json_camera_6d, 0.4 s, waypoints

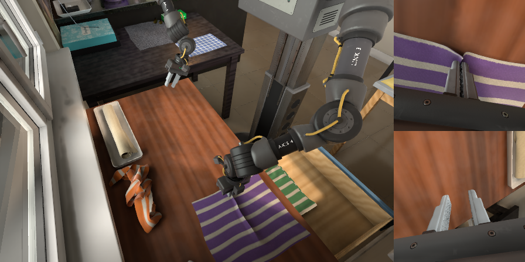R -137 -240 1126, -45 76 47, -76 -4 -65, 30. L 129 237 840, 0 65 76, 89 -34 29, 2. Camera 1606, -1 -65 -76
{"right": {"position": [-0.137, -0.240, 1.126], "rotation": [0.477, 0.651, -0.591, -0.755, -0.041, -0.654], "gripper": 0.030}, "left": {"position": [0.129, 0.237, 0.840], "rotation": [-0.447, -0.676, 0.586, 0.895, -0.341, 0.289], "gripper": 0.002}}

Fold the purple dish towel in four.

{"right": {"position": [-0.137, -0.240, 1.126], "rotation": [0.477, 0.651, -0.591, -0.756, -0.040, -0.654], "gripper": 0.030}, "left": {"position": [0.129, 0.232, 0.835], "rotation": [-0.445, -0.677, 0.587, 0.896, -0.345, 0.281], "gripper": 0.000}}
